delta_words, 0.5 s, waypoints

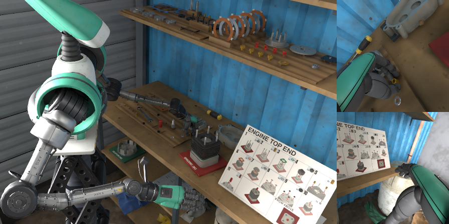R 98 872 824, 47 81 35, 88 -39 -27, 96, tips 15 -21 118, 21 115 119, 4 116 120, -12 116 116, -28 111 97. L 164 1012 1443, -1 100 1, -85 0 -53, 13, tips 15 -33 125, 24 -62 125, 6 -61 125, -10 -41 66, -21 -39 60. Base. Camera 1038, 2 52 85, 100 -5 0

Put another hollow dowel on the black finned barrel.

R close 1t500500500i500500500m500500499r500500500l500502499 L right 0 close 13t500496499i500509500m500504499r500500499l500500500
